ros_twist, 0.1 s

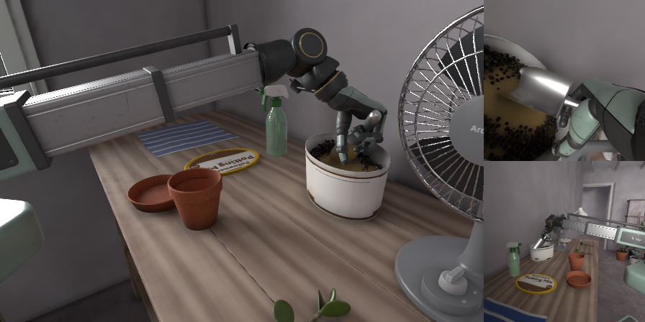R 723 431 131, 15 -34 -93, 92 40 0, 19, tips 9 4 125, 19 34 107, 6 40 65, -7 22 68. Camera 644 -182 390, -25 88 -41, 97 24 -6

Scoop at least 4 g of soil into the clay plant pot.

twist: {linear: {x: 0.000, y: 0.000, z: 0.000}, angular: {x: 0.00, y: 0.00, z: 0.00}}
gripper: {position: 0.021}
thumb: {thumb_x: 0.000, thumb_y: 0.000, thumb_z: 0.000}
index: {index_x: 0.000, index_y: 0.000, index_z: 0.000}
middle: {middle_x: 0.000, middle_y: 0.000, middle_z: 0.000}
ring: {ring_x: 0.000, ring_y: 0.000, ring_z: 0.000}
